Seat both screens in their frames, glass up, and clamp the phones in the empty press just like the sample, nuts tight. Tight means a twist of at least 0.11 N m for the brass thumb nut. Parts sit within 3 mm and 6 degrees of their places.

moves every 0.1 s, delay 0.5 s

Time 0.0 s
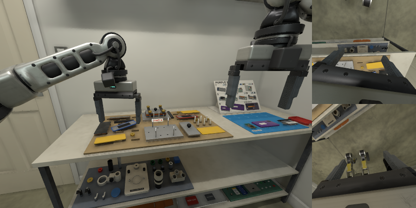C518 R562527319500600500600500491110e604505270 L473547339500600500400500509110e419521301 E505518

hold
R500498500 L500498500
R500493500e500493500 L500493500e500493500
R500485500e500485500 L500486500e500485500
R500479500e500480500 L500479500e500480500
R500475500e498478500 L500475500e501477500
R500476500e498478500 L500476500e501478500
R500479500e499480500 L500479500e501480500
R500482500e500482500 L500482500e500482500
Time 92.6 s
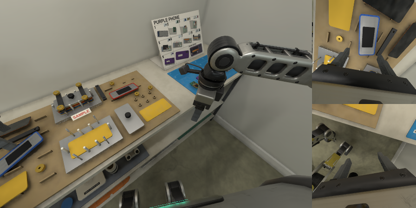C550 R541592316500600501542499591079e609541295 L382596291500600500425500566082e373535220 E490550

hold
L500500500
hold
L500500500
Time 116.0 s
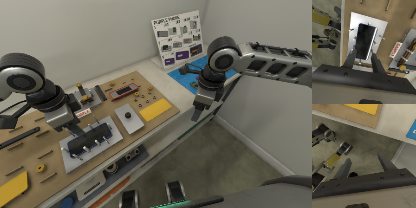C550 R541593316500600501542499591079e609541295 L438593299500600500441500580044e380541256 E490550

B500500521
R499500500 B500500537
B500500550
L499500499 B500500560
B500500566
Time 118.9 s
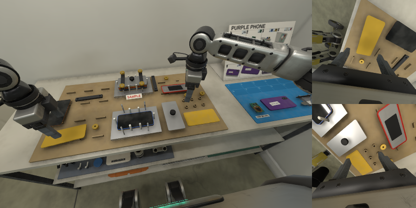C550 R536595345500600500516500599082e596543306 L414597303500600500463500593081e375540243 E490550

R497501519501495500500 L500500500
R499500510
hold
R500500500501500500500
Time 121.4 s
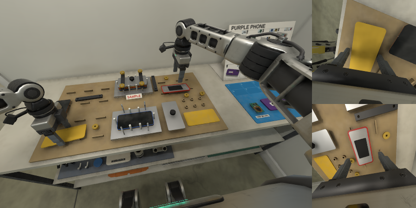C550 R530599377500600500484500599082e568542316 L409618304503598482470518594081e378546250 E490550

hold
L500493501
L500484501
L500471500
L501461500
L509457503501500500500
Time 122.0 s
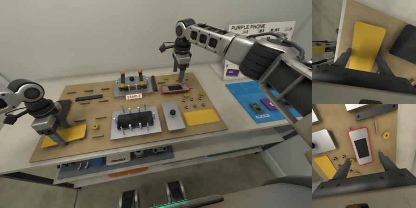C550 R530599377500600500484500599082e568542316 L409618304503598482470518594073e378546250 E490550

L521462505501501500500
L538477508502502500500
L551492512503503500500e513499530
L556499513504503500500
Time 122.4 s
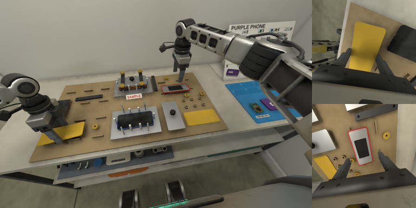C550 R530599377500600500484500599082e568542316 L409611304503598483470517594073e378544249 E490550

L558499513504503500500
L558499512504504500500
L557499513504504500500
L557499513504503500500
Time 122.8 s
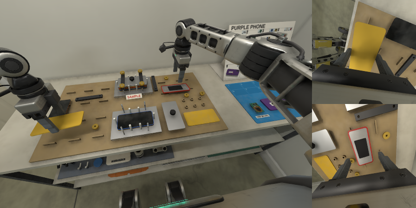C550 R530599377500600500484500599082e568542316 L418596306502599485471515595073e379541253 E490550

L557499513504503500500e536500534
L554500512504503500500
L549502511504503500500
L534511507503502500500
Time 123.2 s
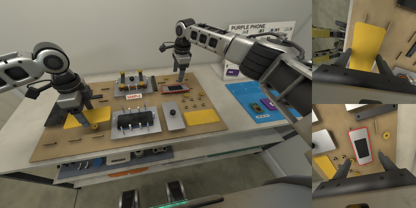C550 R530599377500600500484500599082e568542316 L440595311501599490476510596073e389542270 E490550

L518519504
L507520502501500499500
L502516501
L500510500
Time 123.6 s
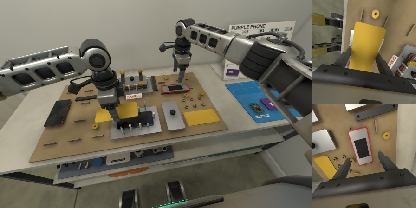C550 R530599377500600500484500599082e568542316 L468595318500600496481504598073e405543285 E490550

L499505499
L499502500
hold
hold
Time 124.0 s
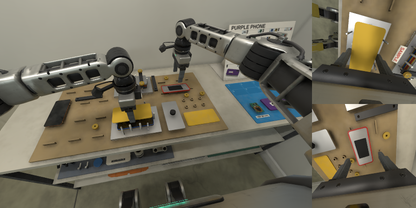C550 R530599377500600500484500599082e568542316 L479601320500600499483501599073e413547289 E490550

hold
hold
hold
hold
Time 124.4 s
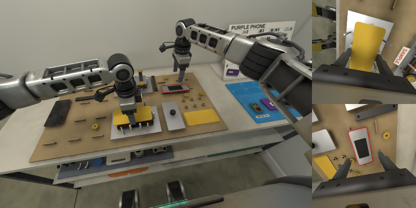C550 R530599377500600500484500599082e568542316 L478604320500600499483501599073e413549289 E490550

L502500500
L504501500
L504502501
L502504501500501500500
L500505500
L500505500
L500505500
L500505500
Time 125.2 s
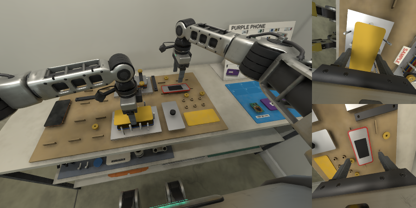C550 R530599377500600500484500599082e569542316 L479605320500600499483501599073e414549289 E490550

L500505499
L500506499
L500506500
L500505501
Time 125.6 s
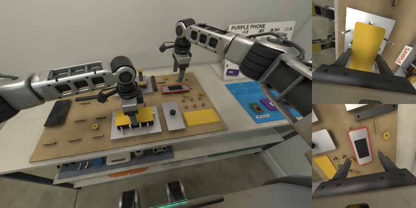C550 R530599377500600500484500599082e568542316 L480607320500600499484501599073e415550289 E490550

L500504500
L500505500
L500505500
L500505500
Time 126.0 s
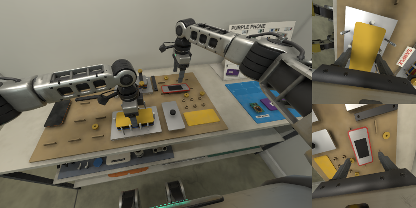C550 R530599377500600500484500599082e568542316 L480609320500600499484501599073e415551289 E490550

L500504500
hold
hold
L500501500500500500514
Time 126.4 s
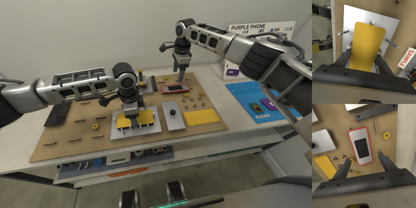C550 R530599377500600500484500599082e568542316 L480611320500600499484501599073e415552289 E490550

L500501500500500500506
hold
hold
hold
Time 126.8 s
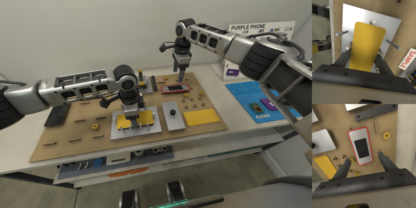C550 R530599377500600500484500599082e568542316 L480613320500600500484500599073e415553289 E490550

hold
R500505499 L500492500
R499512498 L500482500
R499523497 L500468500e497482503
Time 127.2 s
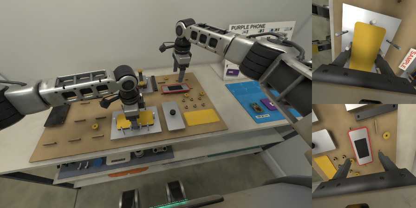C550 R530599377500600500484500599082e568542316 L480613320500600500484500599079e415553289 E490550

R498532496 L497459500500498500500e495477503
R499535497 L482462502500491500500
R500533498 L465473504500483500500
R499524499 L451487507500476500500
R499516500 L442499508499472500500
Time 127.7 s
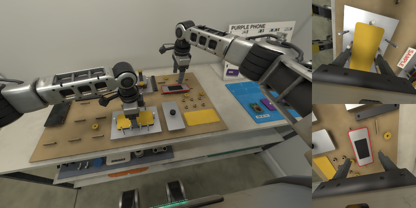C550 R530601377500600500484500599082e569543316 L480609320500600500484500599079e415551289 E490550

R500509500 L438505507499470500500
R500505500 L438505508500470500500
L439504508500470500500e474495473
R500501500500500500489 L439505508500470500500
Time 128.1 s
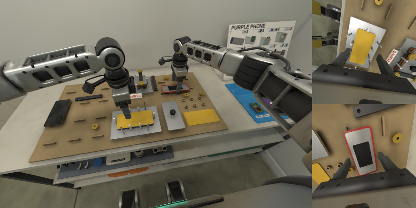C550 R530615376500600500484500599082e567550315 L472594321500600500470500595079e408543287 E490550

L438505508500470501500
L438505508500470501500
L439505508500470501500
R500501500500500500495 L439504508500471500500
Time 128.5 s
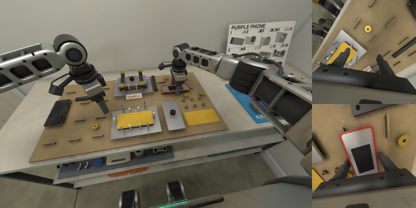C550 R530620375500600500484500599082e566552315 L445594325501600500432501573079e393543275 E490550

L443504508500473500500
L449504507500475501500
L464503505501482501500e499498500
L478501503501489501500e499496499
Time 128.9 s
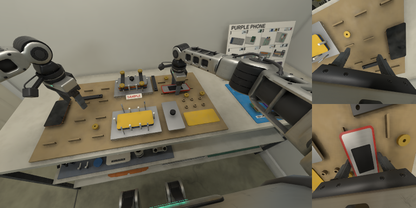C550 R530620376500600500484500599074e566552315 L418596328500600500406501534079e385542264 E490550

L490500501
L497500501500499500500
hold
L501500500
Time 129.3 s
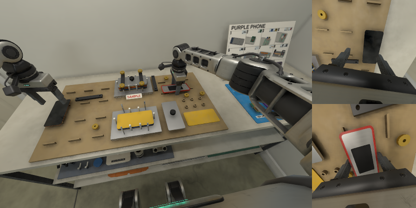C550 R530620376500600500484500599074e566552315 L395598331501600499400501497079e383542260 E490550

hold
R500500500
R500494500
R501485500
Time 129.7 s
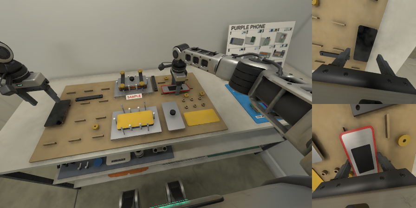C550 R530621376500600500484500599074e566552315 L386599332500600500402500482079e382542260 E490550

R500469500 L500500500
R499457499
R493455493e511477502
R486460484
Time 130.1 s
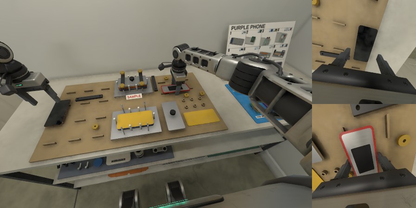C550 R530621376500600500484500599074e566552315 L387599332500600500402500483079e382542260 E490550

R474475471
R464490460
R460497455
R460497455
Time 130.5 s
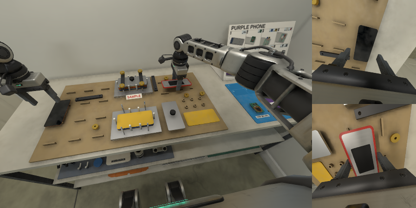C550 R530609375500600500484500599074e569547315 L387599332500600500402500483079e382542260 E490550

R459498454499499500500
R459498454e482501503
R460498455e479500503
R460497456e476502502
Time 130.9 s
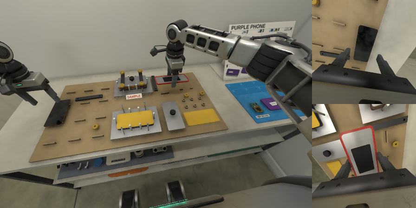C550 R519597363500600501484500599074e573542315 L387599332500600500402500483079e382542260 E490550

R462498457e473504501
R465500461500499500500e473504500
R475510472e479506499
R486519485
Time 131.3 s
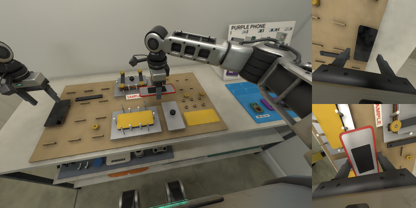C550 R501596343501600500483500599074e568544316 L387599332500600500402500483079e382542260 E490550

R495520494
R499517498
R500511500
R500506500
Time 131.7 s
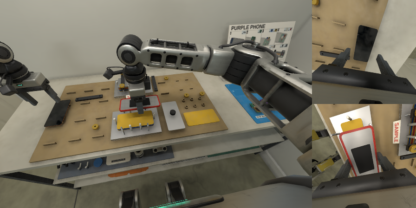C550 R485595324501600500483500599074e556545317 L387599332500600500402500483079e382542260 E490550

hold
hold
hold
hold
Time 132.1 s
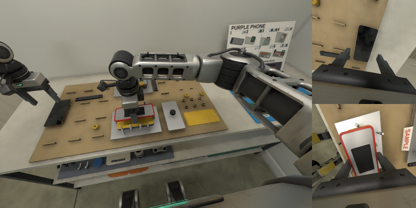C550 R481603320501600500483500598074e552549316 L387599332500600500402500483079e382542260 E490550

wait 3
R499500500
R497501500
R496502500
R498504500
R500505500
R500505500
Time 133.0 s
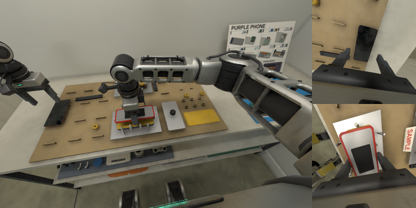C550 R481605320501600500483500598074e552550315 L387599332500600500402500483079e382542260 E490550

R500505499
R500505499
R500505500
R500505500
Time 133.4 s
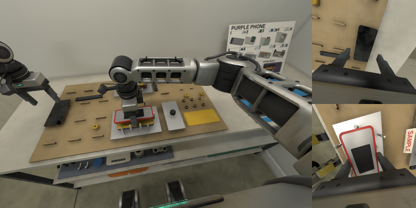C550 R480606320501600500483500598074e551550315 L387599332500600500402500483079e382542260 E490550

R500505500
R500505500
R500505500
R500505500
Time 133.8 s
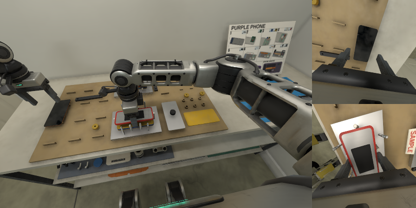C550 R480609320501600500483500598074e551552315 L387599332500600500402500483079e382542260 E490550

R500504500
hold
hold
R500500500499500500514
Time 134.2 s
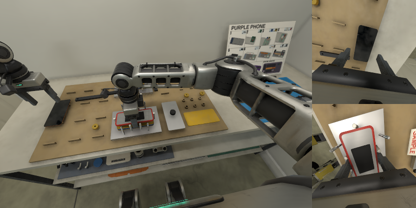C550 R480611320501600500483500599074e551553315 L387599332500600500402500483079e382542260 E490550

hold
hold
R500500499500500500487
hold
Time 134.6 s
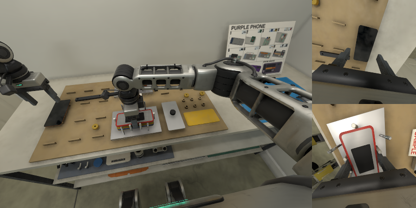C550 R480613320500600500483500599074e551554314 L387599332500600500402500483079e382542260 E490550

hold
hold
hold
hold
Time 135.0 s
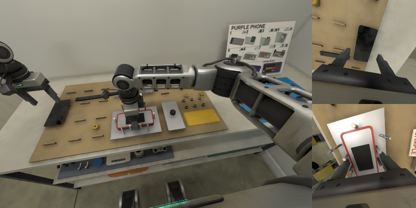C550 R480613320500600499483501599088e552554314 L387599332500600500402500483079e382542260 E490550

R500500501500500500505
hold
R500500500
hold
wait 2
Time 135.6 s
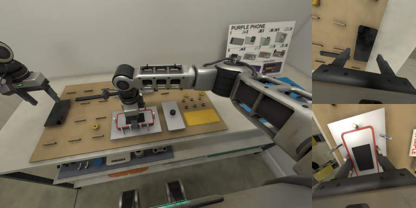C550 R480613320500600500483500599077e552554314 L387599332500600500402500483079e382542260 E490550

R500493500 L500507501
R500484500 L499516502
R500470500 L499529502
R503460501 L499536502
R517463502e516479505 L499532502
R534474503 L500523501
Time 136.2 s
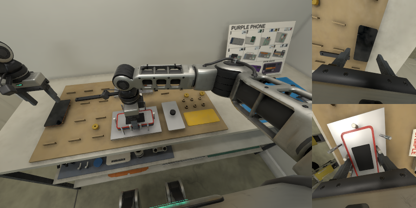C550 R480612320500600499483501599080e552554314 L387599332500600500402500483079e382542260 E490550

R548488505 L501513500
R556500506 L500507500
R560505506
R560506506 L500501500500500500483
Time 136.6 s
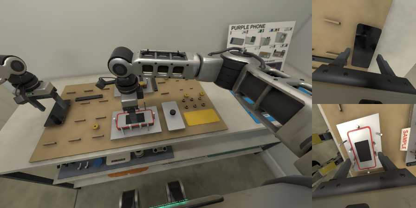C550 R480600320500600500483500598080e552548316 L386610333501600500402501483079e384546261 E490550

R560506506
R560505507e551495474
R560505507e549492470
R559505506
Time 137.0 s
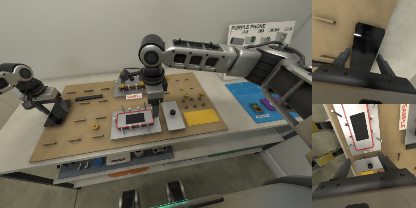C550 R503594323500600500483500599080e571545315 L386617333500600500402500483079e385549262 E490550

R555505505
R549504505
R535503504
R521502502
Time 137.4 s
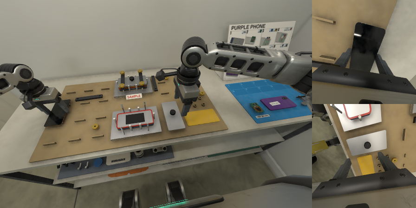C550 R530596325500600500483500599080e596544305 L386618333500600500402500483071e385549262 E490550

R510501501
hold
hold
hold
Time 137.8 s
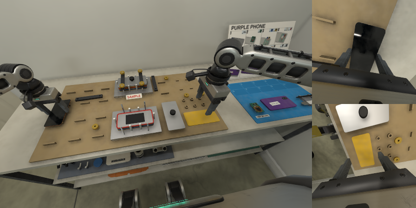C550 R553598328500600500483500599080e613542291 L386618333500600500402500483071e385549262 E490550

L500492500
L500482500
L500469500
L503459499500502500500
L518462497499509500500e496483497
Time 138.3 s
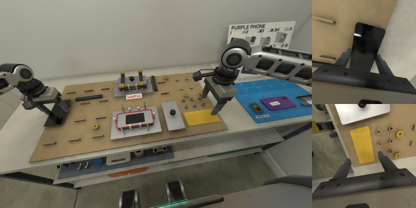C550 R557599328500600499483501599080e616541287 L386618333500600500402500483071e385549262 E490550

L534472495499516500500
L548485494500523500500
L557495492500528500500
L561499491499530500500
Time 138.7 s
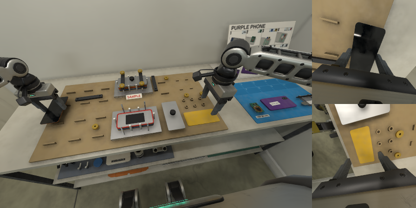C550 R557599328500600499483501599080e616541287 L386610333500600500402500483071e384546261 E490550

L561498491499530499500
L561498491500530499500e512500518
L561498491500530499500e516499522
L561498492500529500500e520501525
